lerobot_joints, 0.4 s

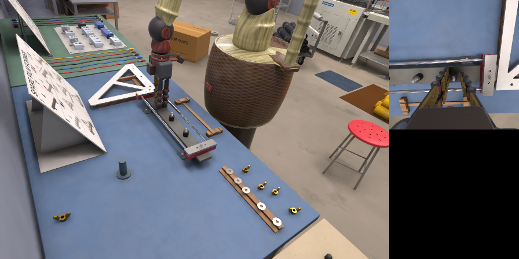R joints -11 13 46 103 1 18 -1, 460 83 66, 0 0 -100, 19 -98 0, 28. Torso joints 318. Base. Camera 702 879 605, -36 -69 -63, -92 38 11
{"j1.pos": -10.6, "j2.pos": 13.2, "j3.pos": 46.0, "j4.pos": 102.7, "j5.pos": 1.0, "j6.pos": 17.8, "j7.pos": -1.3, "grip.pos": 22, "t1.pos": 318.0, "forward.pos": 0.0, "left.pos": 0.0, "turn_left.pos": 0.0}

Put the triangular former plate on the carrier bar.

{"j1.pos": -9.7, "j2.pos": 10.8, "j3.pos": 44.6, "j4.pos": 104.0, "j5.pos": 0.8, "j6.pos": 20.4, "j7.pos": -1.7, "grip.pos": 31, "t1.pos": 318.0, "forward.pos": 0.0, "left.pos": 0.1, "turn_left.pos": 0.0}
